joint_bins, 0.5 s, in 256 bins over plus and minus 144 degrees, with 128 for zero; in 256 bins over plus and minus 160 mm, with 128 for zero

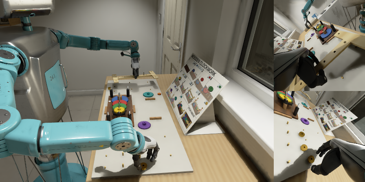R joints 64 67 -67 80 102 -50 -38, 532 -401 52, 1 0 -100, 76 65 0, 40, tips 15 20 124, 24 74 125, 7 74 126. L joints 71 49 -64 63 108 -78 -77, 539 325 63, 0 1 -100, -13 99 1, 11, tips 18 -28 107, 18 -64 108, 7 -45 63. Torso joints 321. Base. Camera 480 -863 564, 5 89 -45, 100 -6 -1

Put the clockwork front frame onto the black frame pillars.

128 128 128 128 128 128 128 106 128 128 128 128 128 128 128 128 128 128 135 125 154 118 143 164 0 128 128 128 128 128 128 128 128 128 128 128 128 128
